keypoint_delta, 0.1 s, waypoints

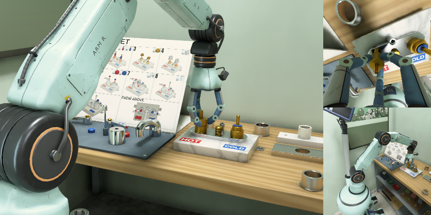R 117 323 1062, -1 100 -1, 25 -1 -97, 29, tips 0 -22 145, 20 5 145, -16 19 146. Base. Camera 387, 0 26 96, 100 -1 0

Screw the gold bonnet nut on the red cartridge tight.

R498499500498500509502500490t500493500i505505500m493501500 B500500500
